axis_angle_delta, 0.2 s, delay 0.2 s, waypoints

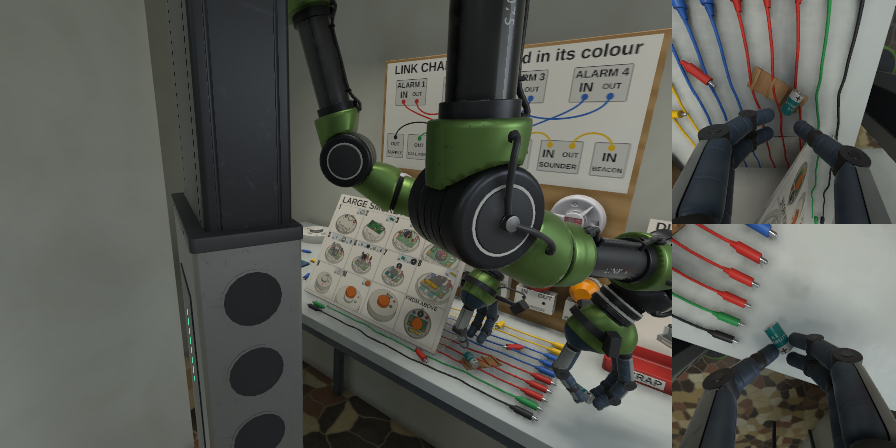R 374 -239 66, 7 -2 -100, 76 -64 7, 8, tips 0 -14 145, 12 14 147, -12 9 145. L 341 -30 55, 3 12 -99, -99 -16 -5, 21, tips 0 19 146, 12 -19 147, -12 -18 147. Base. Camera -205 -486 474, 44 86 -27, 89 -45 1

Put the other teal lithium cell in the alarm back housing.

right position: 0.0 0.0 0.0; rotation: 0.45 -0.48 -0.75 0.7; gripper: 0.0; thumb: 0.0 0.3 -0.1; index: 0.0 -0.6 -0.2; middle: 0.0 0.1 0.0
left position: -0.2 0.0 -0.8; rotation: 0.32 -0.23 -0.92 0.2; gripper: 2.1; thumb: 0.0 0.0 0.0; index: 0.0 0.0 0.0; middle: 0.0 0.0 0.0
